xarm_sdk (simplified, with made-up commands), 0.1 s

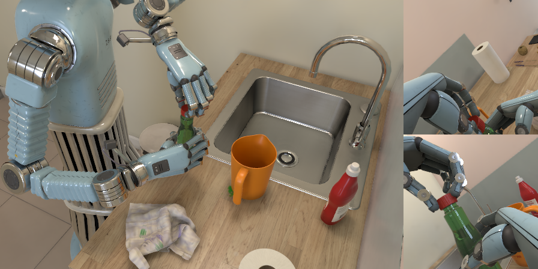R 348 -148 1066, -10 96 -26, 97 15 17, 40, tips 17 63 128, 24 119 128, 6 120 127, -11 120 122, -28 118 106. L 360 -158 1174, -1 0 -100, -71 70 0, 22, tips 16 -72 128, 25 -110 127, 6 -112 127, -11 -106 123, -28 -108 106. Camera 489 -832 1730, -9 72 -69, 99 14 1
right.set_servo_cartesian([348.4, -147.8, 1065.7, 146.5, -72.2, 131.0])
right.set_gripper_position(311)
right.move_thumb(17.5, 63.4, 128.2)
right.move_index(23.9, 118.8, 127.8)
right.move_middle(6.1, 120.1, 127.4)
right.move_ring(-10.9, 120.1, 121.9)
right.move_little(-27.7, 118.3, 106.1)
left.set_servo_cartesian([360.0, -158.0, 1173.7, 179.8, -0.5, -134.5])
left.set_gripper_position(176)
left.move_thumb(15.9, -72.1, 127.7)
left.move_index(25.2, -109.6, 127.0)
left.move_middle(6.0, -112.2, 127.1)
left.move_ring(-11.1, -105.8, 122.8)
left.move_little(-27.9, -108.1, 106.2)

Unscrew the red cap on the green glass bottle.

right.set_servo_cartesian([348.1, -148.6, 1066.3, 145.9, -72.2, 131.5])
right.set_gripper_position(187)
right.move_thumb(16.4, 72.4, 127.1)
right.move_index(23.2, 110.3, 126.6)
right.move_middle(6.2, 114.4, 126.5)
right.move_ring(-10.5, 116.9, 121.5)
right.move_little(-27.7, 119.0, 106.2)
left.set_servo_cartesian([360.6, -159.5, 1174.4, 180.1, -0.2, -111.0])
left.set_gripper_position(64)
left.move_thumb(16.9, -78.1, 126.8)
left.move_index(24.2, -104.6, 127.0)
left.move_middle(6.0, -109.2, 127.1)
left.move_ring(-11.1, -105.6, 122.8)
left.move_little(-27.8, -107.9, 106.2)
